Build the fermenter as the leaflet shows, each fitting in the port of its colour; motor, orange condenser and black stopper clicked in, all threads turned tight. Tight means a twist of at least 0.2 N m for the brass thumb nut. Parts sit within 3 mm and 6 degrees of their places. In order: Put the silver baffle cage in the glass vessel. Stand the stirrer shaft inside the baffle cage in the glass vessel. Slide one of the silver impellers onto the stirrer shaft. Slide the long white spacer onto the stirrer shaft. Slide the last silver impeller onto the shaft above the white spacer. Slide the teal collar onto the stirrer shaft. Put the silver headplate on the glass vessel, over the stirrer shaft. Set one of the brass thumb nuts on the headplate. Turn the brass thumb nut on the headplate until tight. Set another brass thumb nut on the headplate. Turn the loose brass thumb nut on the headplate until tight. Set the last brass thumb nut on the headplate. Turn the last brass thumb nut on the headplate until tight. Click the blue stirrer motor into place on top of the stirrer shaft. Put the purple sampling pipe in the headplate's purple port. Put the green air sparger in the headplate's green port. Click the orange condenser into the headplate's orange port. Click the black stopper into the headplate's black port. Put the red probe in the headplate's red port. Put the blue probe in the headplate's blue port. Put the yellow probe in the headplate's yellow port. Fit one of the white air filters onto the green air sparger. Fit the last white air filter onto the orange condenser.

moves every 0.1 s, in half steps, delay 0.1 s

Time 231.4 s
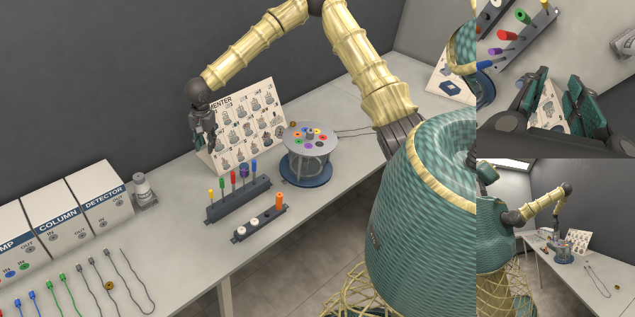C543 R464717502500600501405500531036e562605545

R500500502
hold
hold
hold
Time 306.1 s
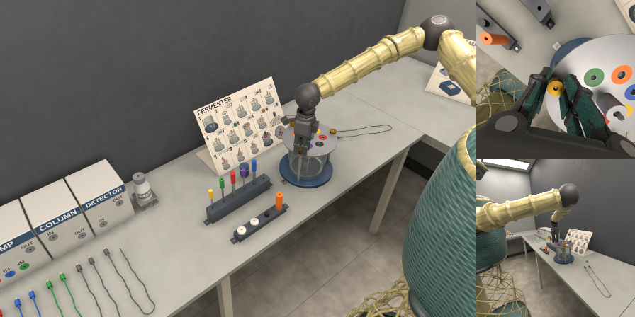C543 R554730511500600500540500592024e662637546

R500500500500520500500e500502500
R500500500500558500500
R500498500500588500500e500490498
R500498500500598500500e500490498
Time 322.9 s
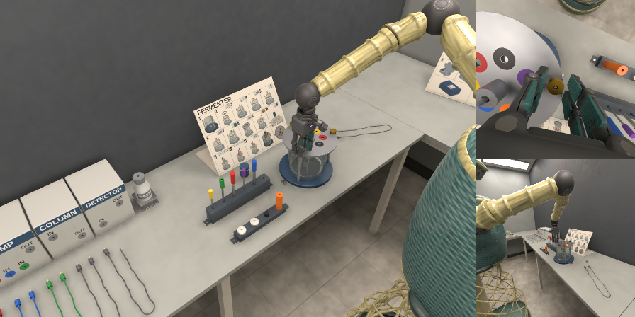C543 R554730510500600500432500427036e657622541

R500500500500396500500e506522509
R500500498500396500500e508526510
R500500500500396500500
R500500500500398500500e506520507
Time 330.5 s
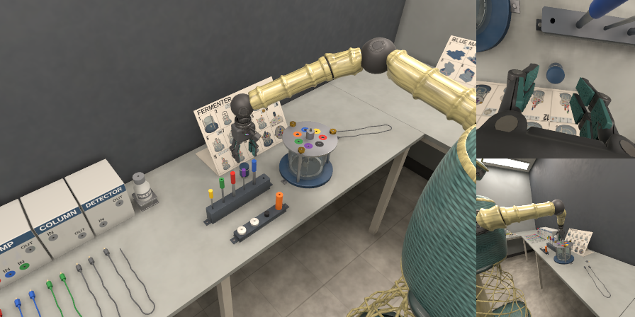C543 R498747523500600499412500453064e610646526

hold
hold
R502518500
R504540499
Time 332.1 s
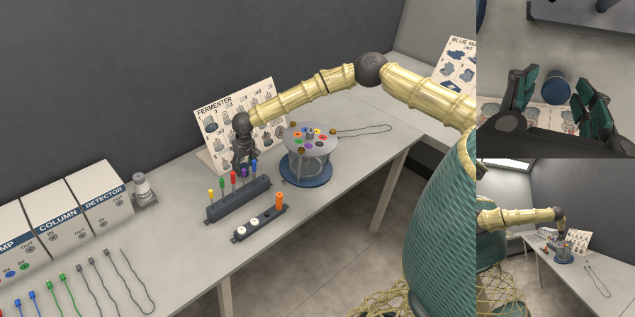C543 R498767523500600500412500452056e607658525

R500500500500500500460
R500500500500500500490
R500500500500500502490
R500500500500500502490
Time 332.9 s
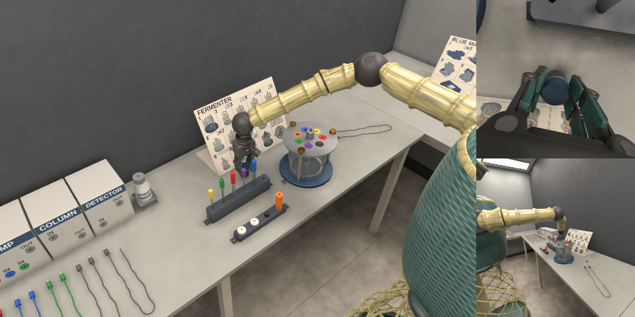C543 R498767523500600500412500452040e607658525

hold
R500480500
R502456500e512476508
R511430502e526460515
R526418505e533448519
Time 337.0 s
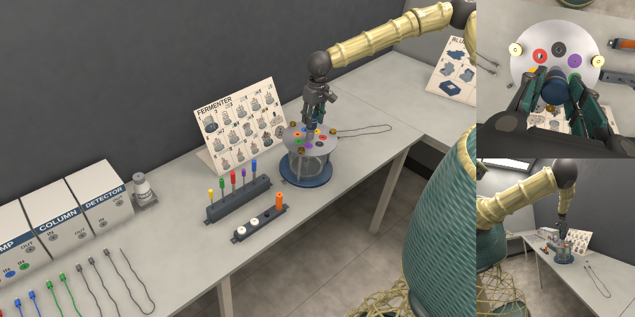C543 R565713532500600499413499452040e678618543

R500520500
R502526500
hold
R502528502
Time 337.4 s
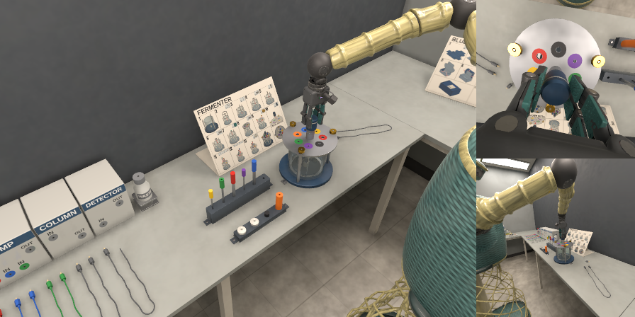C543 R565713532499600500412499452040e678617543

hold
hold
R502514502e499512504
R502500502e500508502
R502496502
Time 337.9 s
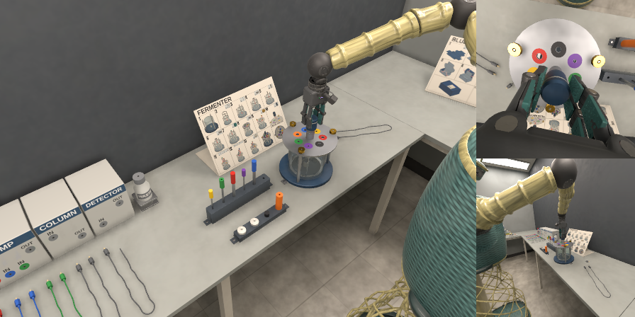C543 R565713532499600500412499452040e678618543

R502494500
hold
hold
R500496500500500500510
R502496500500500500509
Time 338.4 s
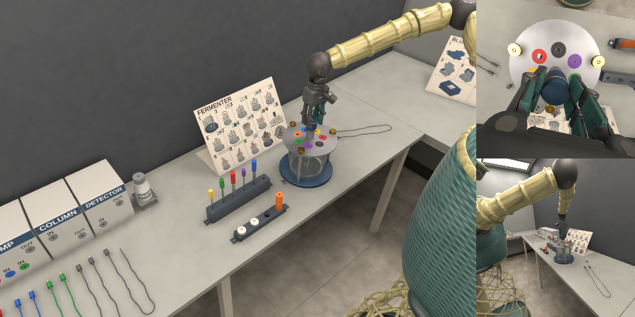C543 R565713532500600499412499452040e678618543

R502496500
hold
R498484500
R498454500
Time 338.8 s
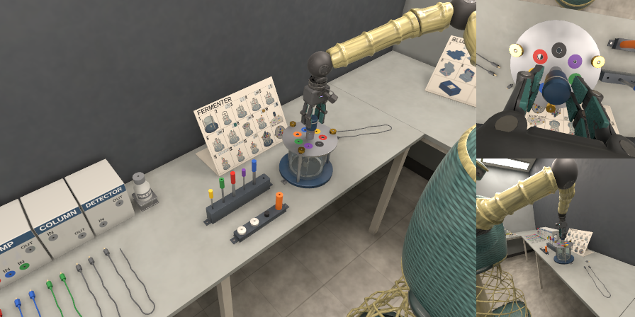C543 R565713532500600499412499452049e679618543

R490438492500492500482e502476491
R475442479502482500500e482484492
R457464473502472498500
R446490469500466498500
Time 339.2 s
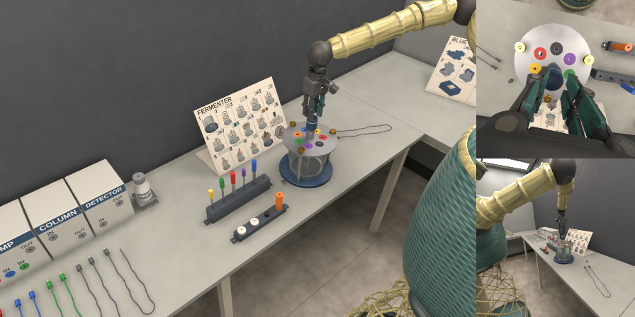C543 R563701530499600499416499446031e678613541

R443508463498464500500e444510498
R447514463500464500500e442516498
R447516464500464502500e442516496
R445518463500462502500e443516494
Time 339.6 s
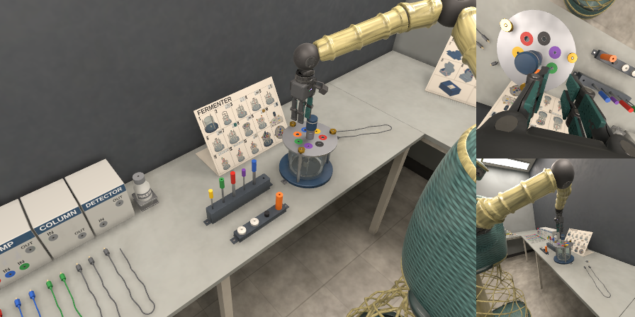C543 R551701523501600499433500426031e665614540

R445520463500462500500e441518492
R447520463500464500500e441520491
R447520464500464502500e443520490
R447522464500464502500e443524490
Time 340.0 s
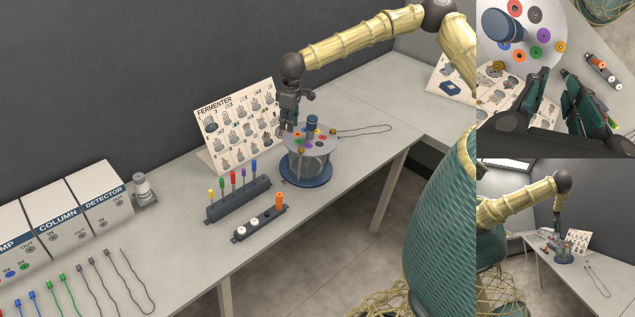C543 R539706515501600500457500410031e652618538

R445522463500464502500
R445522463500464500500
R447520463500462500500e443524484
R447522463500462502500e445526483
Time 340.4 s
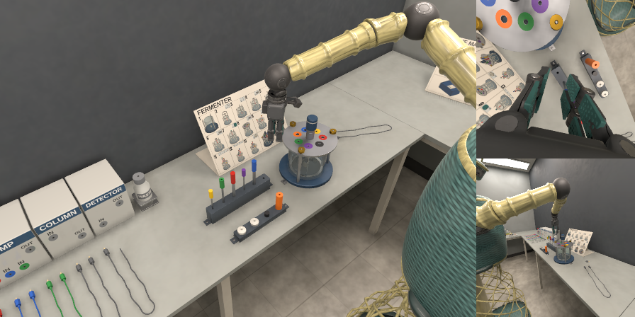C543 R526711508501600500484500401031e638623535

R447522464500464502500e445526481
R447520464500464500500e446524479
R447522463500464500500e446526477
R445522463500464502500e445526475
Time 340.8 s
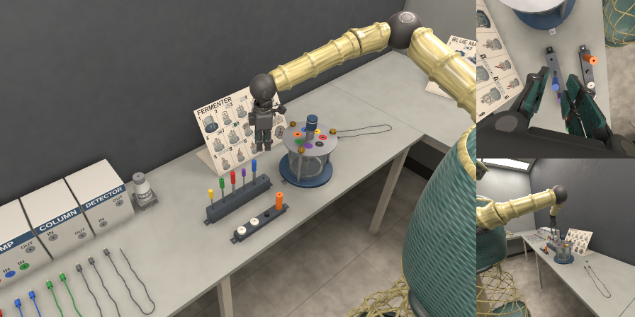C543 R515715500501600500513500401031e626629531

R447520464500464502500e450528476
R452518468500466502500
R459516472500472500500
R469512480500480500500
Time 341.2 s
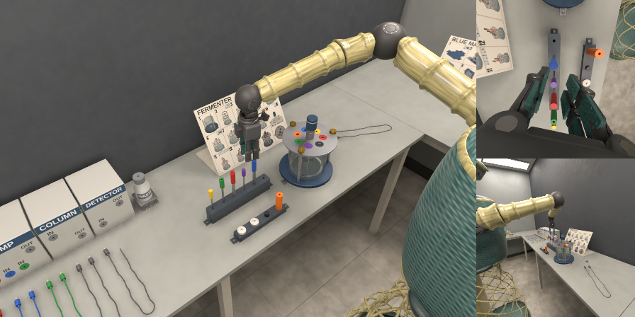C543 R503720493501600500539500408031e614634526

R481508488500488502500
hold
hold
hold
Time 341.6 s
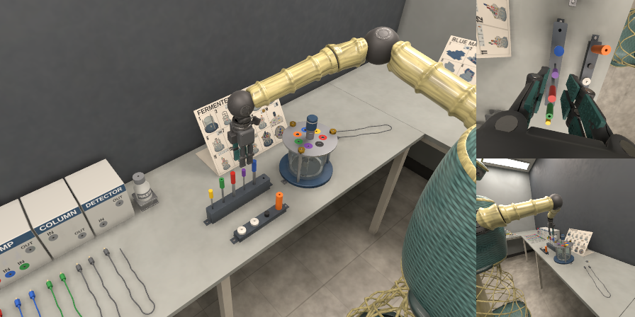C543 R498722490500600500548500413031e609636523

hold
R500516498498496500500e499518504
R498534500498492500500e497528505
R498550502500492500500e492532502
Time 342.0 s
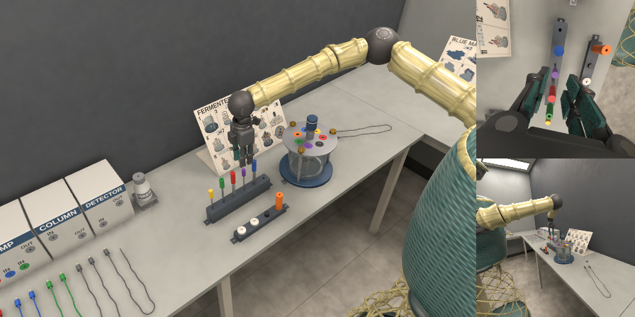C543 R498723490500600500549500413031e609637523

R498554500500494500500e492528500
R500554498e494530501
R500546498e494530501
R500528500e498514500
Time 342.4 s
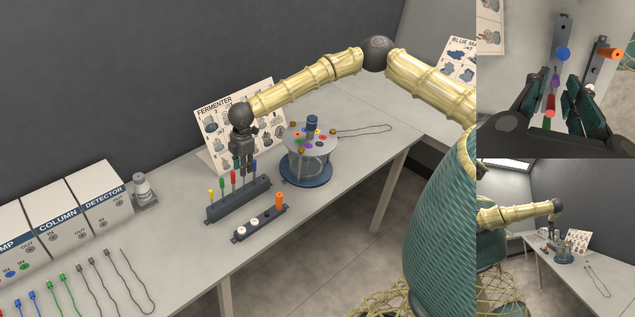C543 R498735490500600499553499415031e608644524

Re500504500
hold
R502500498500500500469
R500500500
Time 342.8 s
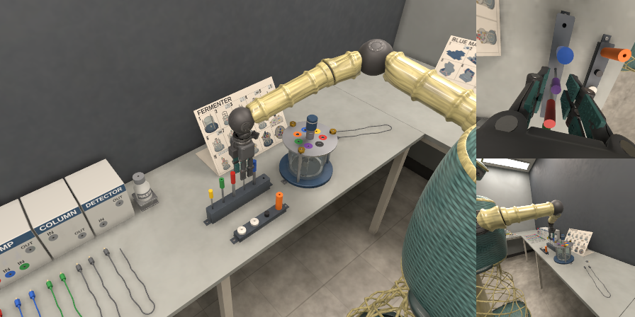C543 R498738490500600499553499415031e607647524

hold
hold
hold
hold
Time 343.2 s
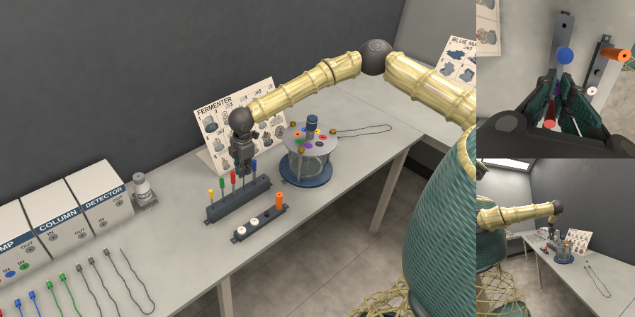C543 R498738490500600499553499415009e607647524

R500478500
R500456500
R500438498e508468500
R500430500e508468500
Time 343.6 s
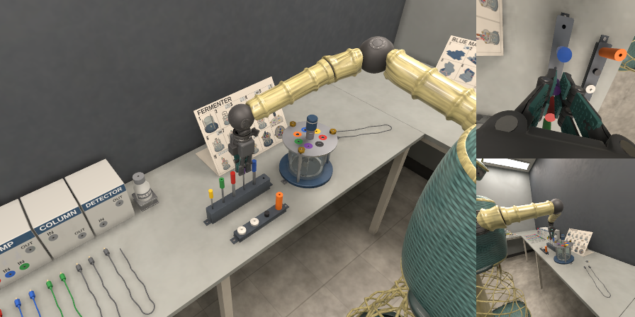C543 R498734490500600499553499415009e608643524

R500426500e510464500
R500426500e510464498
R500424500e509460496
R500426500e509462496
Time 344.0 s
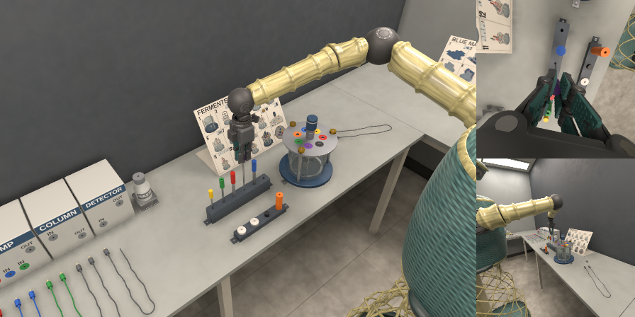C543 R498718490500600499553500415009e610636523

R500426500e507464494
R500426500e507468494
R500424500e507464492
R504428501500498500500e509464494
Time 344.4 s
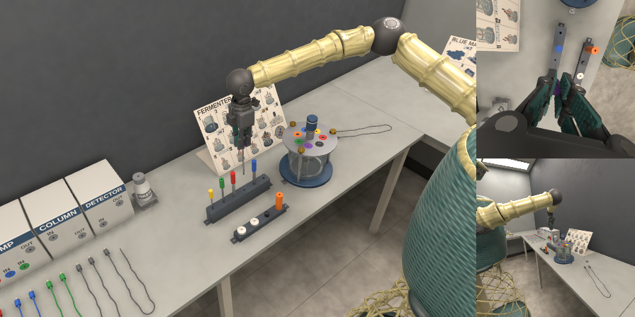C543 R498701490500600499553500415009e612627522

R525434511500490500500e528468508
R554446523500482500500e553474525
R577466534500476500500e573486541
R590488538500472498500e582496548
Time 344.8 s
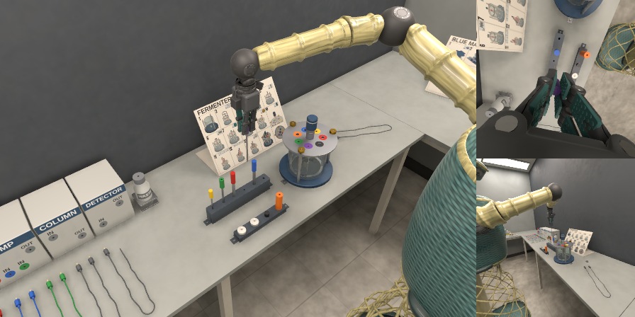C543 R504687492500600500559500419009e619620524

R594500539500470498500e588500548
R594504539500468498500e592504545
R597504540500468498500e593510543
R597504540500470498500e594512539
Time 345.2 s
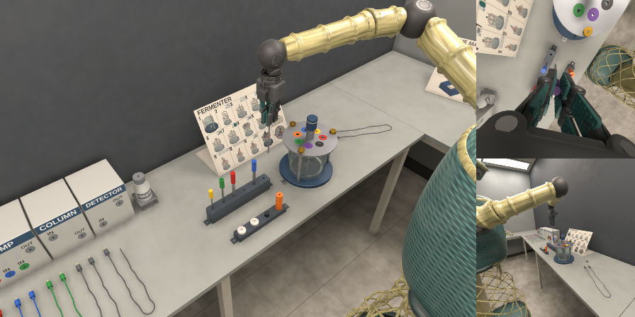C543 R524686500499600500576501435009e639620534

R597504540500470498500e596512534
R594506539500470498500e595514530
R588508536500470498500e590514525
R579510534500474498500e580514519
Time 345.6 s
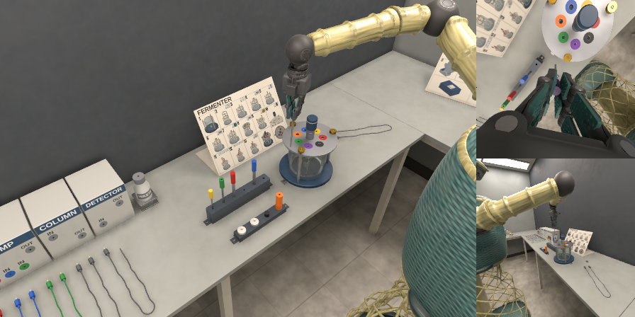C543 R545686509500600500589500454009e660622542

R561510526500480498500e565514515
R543508517500486498500e543512509
R520504508
R504502501500498500500
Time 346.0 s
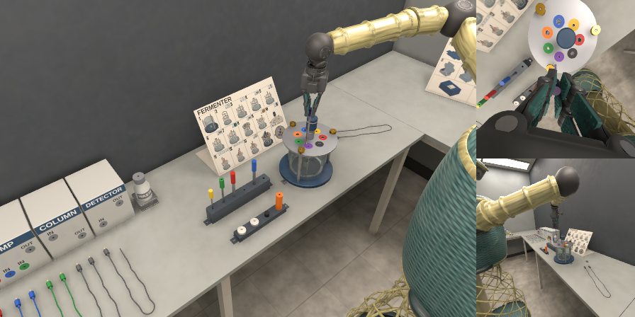C543 R560688515500600500595500469009e675625545

hold
hold
R503508512
R505516521500500498500
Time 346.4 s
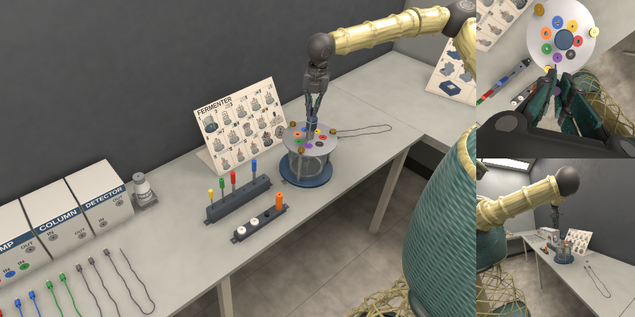C543 R560689515500600500595500469009e676626545

R505522523
R506526517
R504524507500500500500
R500520500e501516504
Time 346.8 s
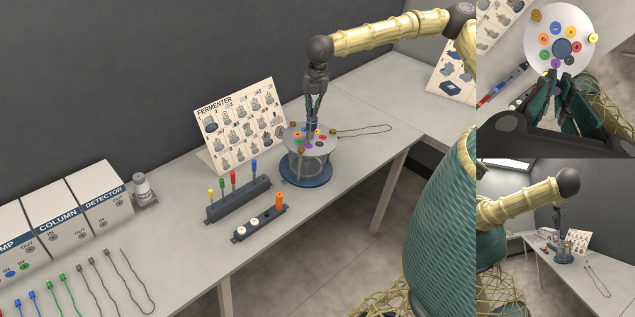C543 R561693519501600499595499469009e677628546

R498520498
R498522498
R500532498
R500546498
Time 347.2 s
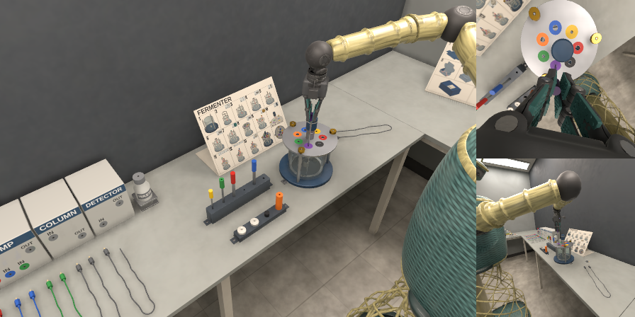C543 R561698520501600499595499469009e677631547

R500564500e498534509
R500578500e494544510
R500584500e492542508
R500580498e491538506
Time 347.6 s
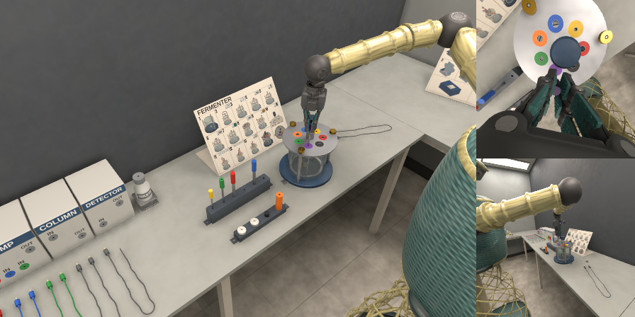C543 R561712520501600499595499469009e676637548

R500566498e495532505
R500550498
R500532500
R500520500500500500513
